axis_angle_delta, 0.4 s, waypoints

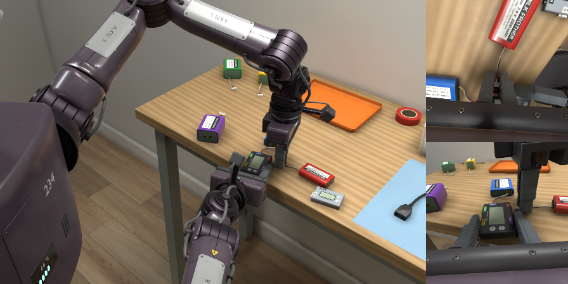R 420 385 15, 31 93 -20, 95 -31 0, 53. L 480 409 17, 0 0 -100, -30 -95 0, 9. Camera 424 -413 668, -10 80 -59, 99 11 -2

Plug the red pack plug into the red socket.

right position: 0.0 0.0 0.0; gripper: 3.7
left position: -0.3 0.2 0.0; rotation: -0.11 0.07 -0.99 0.5; gripper: 0.5
